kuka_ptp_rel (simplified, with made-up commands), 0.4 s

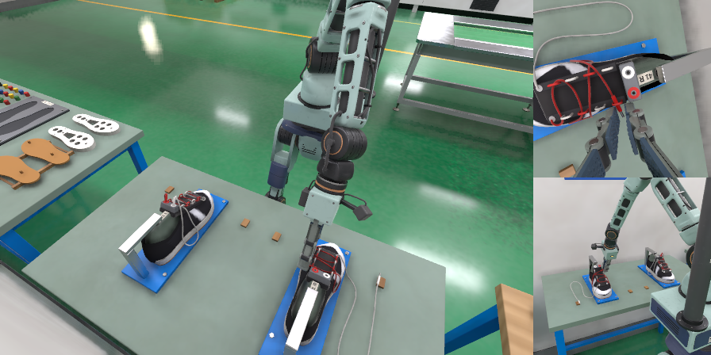R joints -26 36 -6 112 -38 10 -30, 580 166 135, 45 0 -89, 89 -2 45, 12. Torso joints 432. Base. Camera 892 206 698, -64 -30 -71, -44 90 2

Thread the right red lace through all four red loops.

PTP_REL {A1 -0.20, A2 0.06, A3 -0.11, A4 -0.12, A5 -0.02, A6 0.36, A7 0.06}
GRIP(0.0)
